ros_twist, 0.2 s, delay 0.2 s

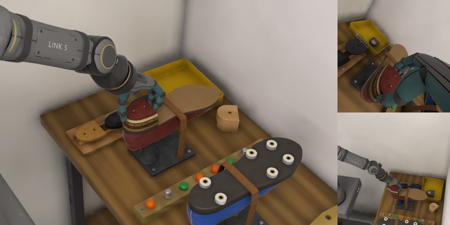R 444 88 161, 0 0 -100, 100 0 0, 54, tips 13 7 105, 18 73 105, 3 73 105. Base. Camera -43 -575 914, 48 56 -68, 80 -60 6

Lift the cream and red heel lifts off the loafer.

twist: {linear: {x: -0.001, y: 0.000, z: 0.056}, angular: {x: 0.00, y: 0.00, z: 0.00}}
gripper: {position: 0.039}
thumb: {thumb_x: 0.000, thumb_y: 0.000, thumb_z: 0.000}
index: {index_x: 0.000, index_y: 0.000, index_z: 0.000}
middle: {middle_x: 0.000, middle_y: 0.000, middle_z: 0.000}
cmd_vel: {linear: {x: 0.000, y: 0.000}, angular: {z: 0.00}}
